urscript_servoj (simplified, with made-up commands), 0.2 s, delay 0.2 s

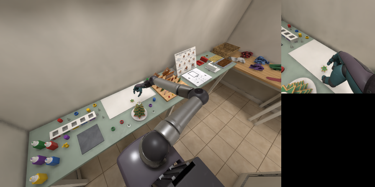R joints 81 83 72 89 -48 41 -20, 538 -192 172, -9 36 -93, 97 24 0, 24, tips 15 20 124, 15 74 126, 6 43 74, -10 40 66, -22 39 59. Torso joints 846. Base. Camera 7 109 888, 55 -36 -76, -55 -84 0
servoj([1.4071, 1.4477, 1.2629, 1.5555, -0.8298, 0.7202, -0.3533])
rq_move(190)
set_thumb([0.015, 0.020, 0.124])
set_index([0.015, 0.074, 0.126])
set_middle([0.006, 0.043, 0.074])
set_ring([-0.010, 0.040, 0.066])
set_little([-0.022, 0.039, 0.059])
set_torso([0.846])
set_base([0.000, 0.000, 0.0000])

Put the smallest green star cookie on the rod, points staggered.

servoj([1.2189, 1.6495, 1.2008, 1.3247, -0.8781, 0.6730, -0.4694])
rq_move(189)
set_thumb([0.014, 0.019, 0.125])
set_index([0.015, 0.075, 0.126])
set_middle([0.006, 0.044, 0.074])
set_little([-0.022, 0.039, 0.060])
